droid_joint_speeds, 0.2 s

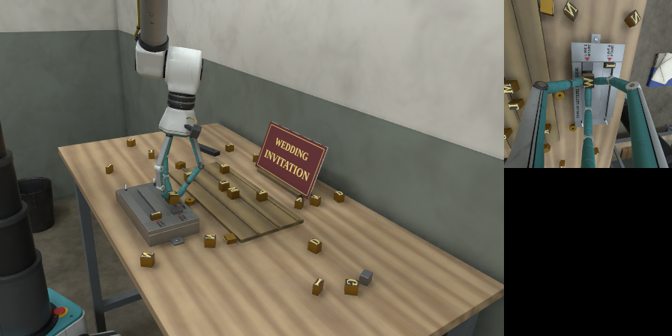R joints 1 113 -63 135 70 -36 -88, 164 -494 77, -15 6 -99, -58 80 13, 18, tips 0 -18 200, 16 10 200, -8 5 197. Torso joints 533. Base. Camera -489 -1112 529, 78 48 -40, 53 -85 3

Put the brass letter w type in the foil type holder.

[-0.04, -0.13, 0.12, -0.07, 0.03, -0.23, 0.15, 0.98, 0.000, 0.000, 0.000, 0.000, 0.000, 0.000, 0.000, 0.000, 0.000, 0.000, 0.000, 0.000, 0.00]
